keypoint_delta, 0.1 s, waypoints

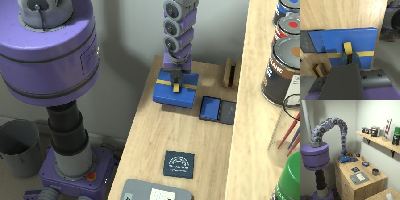R 95 1105 1043, 1 100 1, -100 1 9, 17. Camera 1212, 0 76 66, 100 0 0

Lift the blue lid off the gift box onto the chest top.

R481501406481501502515501498
